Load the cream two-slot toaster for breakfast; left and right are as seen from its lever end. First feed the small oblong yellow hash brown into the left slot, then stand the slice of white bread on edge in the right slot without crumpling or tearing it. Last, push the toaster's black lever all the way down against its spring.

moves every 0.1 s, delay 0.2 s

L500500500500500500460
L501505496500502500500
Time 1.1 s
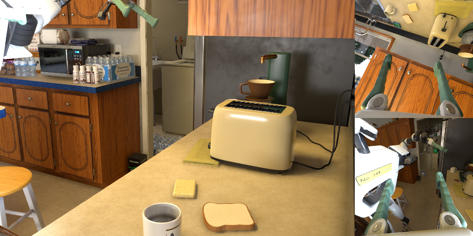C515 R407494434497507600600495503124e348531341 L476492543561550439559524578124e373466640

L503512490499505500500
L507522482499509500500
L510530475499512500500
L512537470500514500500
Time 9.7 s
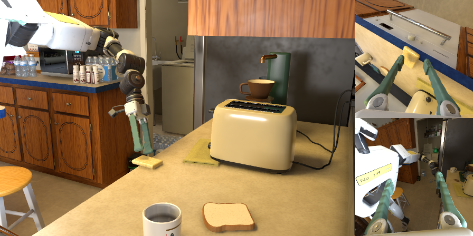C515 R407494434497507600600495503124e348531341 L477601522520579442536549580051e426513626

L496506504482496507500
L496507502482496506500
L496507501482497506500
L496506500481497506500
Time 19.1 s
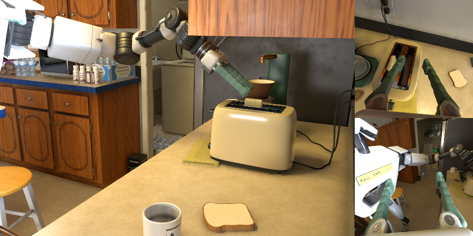C515 R407494434497507600600495503124e348531341 L561547508573563473464502407061e457519583

L492519450500496500540e506508463
L491523451500495500540e504511462
L490527453500496500539e502513463
L490528455500496500500e500512464
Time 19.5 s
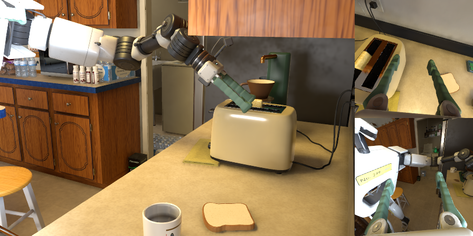C515 R407494435497507600600495503124e347531341 L558554486575563478470503405090e460522567

L489529457499496501500e499512463
L487530457499496501500e497511463
L485531458500495501500e495511462
L484530458500495502500e493509460
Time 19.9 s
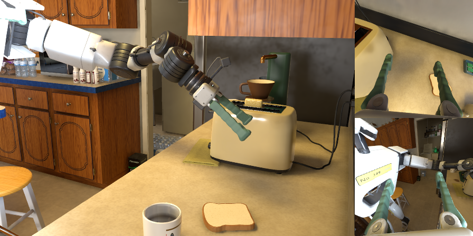C515 R407494434497507600600495503124e348531341 L553567466575564483477502403122e461528550

L483532459500496503500e491508459
L482530459500495503500e489506457
L480530460499495503500e486505454
L481527462500494504500e484502453
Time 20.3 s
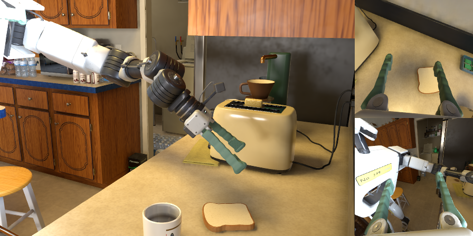C515 R407494434497507600600495503124e348531341 L546580447574567489484501401122e457532532

L484523467500494505500e483497453
L488520477500495505500e484495461
L494512487500495504500
L497508495500497503500
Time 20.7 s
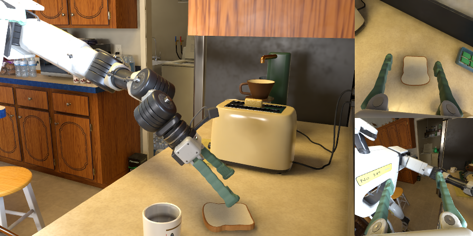C515 R407494434497507600600495503124e348531341 L538592432569572495493500400122e450532511

hold
hold
hold
L503510500
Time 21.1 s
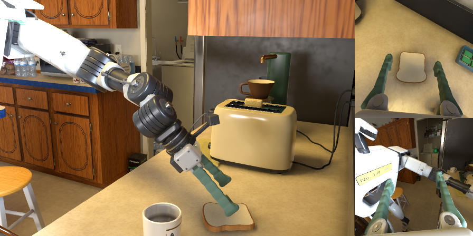C515 R407494434497507600600495503124e347531341 L537595430567574498497500400122e446530502

L505519500
L505522500
L505521500
L504516500
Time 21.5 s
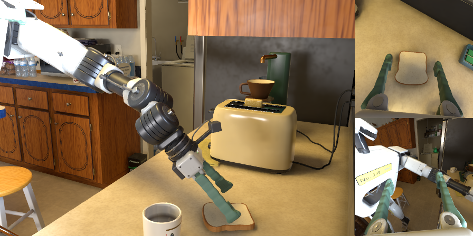C515 R407494434497507600600495503124e347531341 L538600430567574498497500400122e445530500

L503510499
hold
L500501500
hold
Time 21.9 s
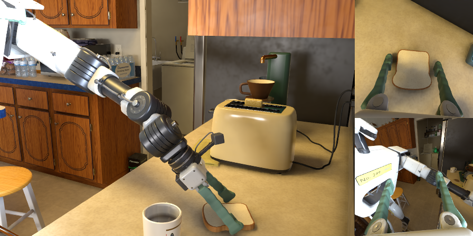C515 R407494434497507600600495503124e347531341 L540606430567574498496500400122e441530494

L500501500500500500470
L500500500
hold
hold
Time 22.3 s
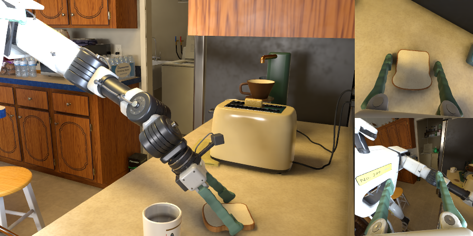C515 R407494435497507600600495503124e347531341 L540606430567574498496500400119e440530493

hold
hold
hold
hold
L500500501
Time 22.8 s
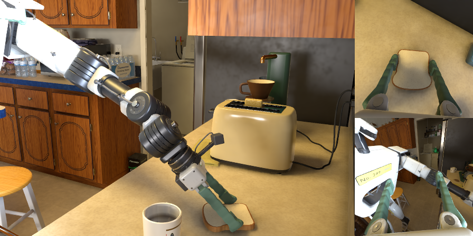C515 R407494434497507600600495503124e347531341 L540606430567574498496500400092e441530494

L498500507500502501500e513504520
L494501514500503501500e521509537
L491501521500504502500
L489501524500506502500
L488500527500507502500
